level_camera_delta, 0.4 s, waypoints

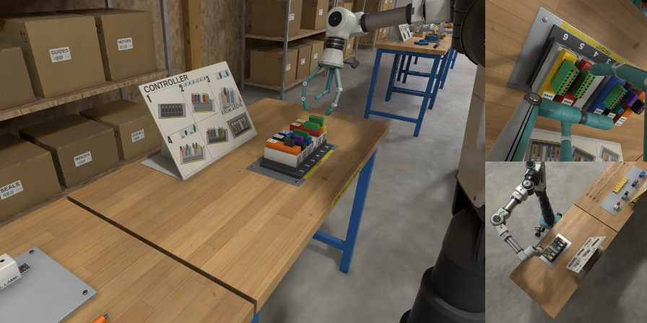R 273 395 1115, -16 96 -23, -54 -28 -79, 79, tips 0 53 154, 37 21 199, -37 21 199. Base. Camera 1398, 1 48 88, 100 -2 0

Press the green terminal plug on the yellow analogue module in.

R497501500527499482499t500500500i500500500m500500500 B500500500
